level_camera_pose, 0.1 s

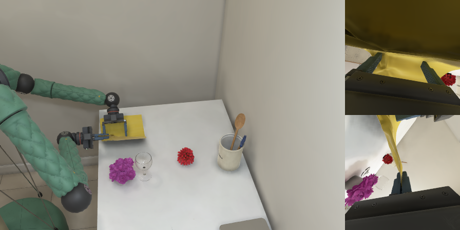R -335 1323 1281, 99 4 17, -11 -59 80, 2. L -313 1429 1391, 13 61 -78, 99 0 16, 106. Camera 1446, 0 67 74, 100 -1 0
R416831570599504517489441580002 L422857598513561422599500516106

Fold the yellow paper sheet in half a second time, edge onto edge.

R415828575599504517487456589000 L421858598513561422599500516106
